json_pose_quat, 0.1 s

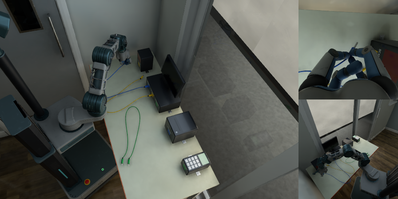R 631 189 880, 16 5 -99, 39 -92 2, 1, tips 0 -7 155, 20 0 157, 0 13 154, 24 0 98. Base. Camera -66 -757 2124, 41 38 -83, 74 -67 5
{"arm": {"position": [0.631, 0.189, 0.880], "rotation": [0.009, -0.976, -0.201, -0.083], "gripper": 0.001, "thumb": [0.000, -0.007, 0.155], "index": [0.020, 0.000, 0.157], "middle": [0.000, 0.013, 0.154], "ring": [0.024, 0.000, 0.098]}, "base": [0.000, 0.000, 0.000]}

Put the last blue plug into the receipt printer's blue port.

{"arm": {"position": [0.607, 0.139, 0.881], "rotation": [0.004, -0.980, -0.167, -0.105], "gripper": 0.000, "thumb": [0.000, -0.001, 0.152], "index": [0.018, 0.000, 0.156], "middle": [0.000, 0.005, 0.150], "ring": [0.023, 0.000, 0.098]}}
